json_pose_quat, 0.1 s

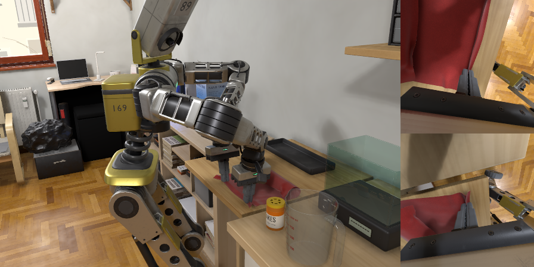R 324 -204 15, -7 16 -99, -92 -39 0, 2. L 265 -52 15, 7 -17 -98, -92 -38 0, 2. Base. Camera 175 -1191 568, 1 95 -32, 100 -2 -4
{"right": {"position": [0.324, -0.204, 0.015], "rotation": [0.047, -0.830, 0.551, 0.073], "gripper": 0.002}, "left": {"position": [0.265, -0.052, 0.015], "rotation": [0.052, 0.828, -0.553, 0.075], "gripper": 0.002}, "base": [0.000, 0.000, 0.000]}

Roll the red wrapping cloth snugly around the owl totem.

{"right": {"position": [0.325, -0.204, 0.011], "gripper": 0.000}, "left": {"position": [0.266, -0.051, 0.012], "rotation": [0.050, 0.828, -0.553, 0.073], "gripper": 0.000}}
